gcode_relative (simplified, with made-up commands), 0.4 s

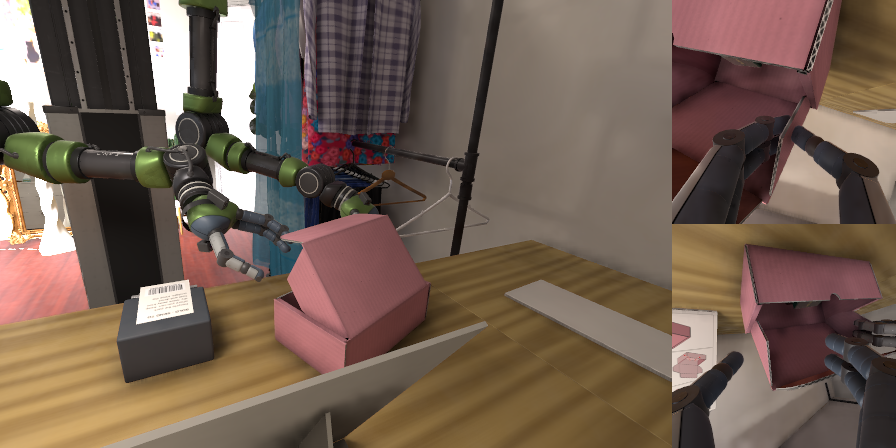R 498 145 948, 69 55 -47, -56 82 13, 82, tips 0 -50 146, 12 49 147, -12 49 148. L 530 373 925, 90 -23 -36, 15 96 -22, 0, tips 0 15 144, 12 1 144, -12 -2 145. Base. Camera 950 -77 1174, -74 59 -32, 61 79 4

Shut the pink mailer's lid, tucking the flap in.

T1 G91 G1 X9.5 Y12.8 Z35.8 A-8.1 B6.9 C10.5 S100.6
T1 M100 (thumb) 0.0 -1.3 -0.4
T1 M100 (index) 0.0 1.1 -0.3
T1 M100 (middle) 0.0 1.3 -0.4
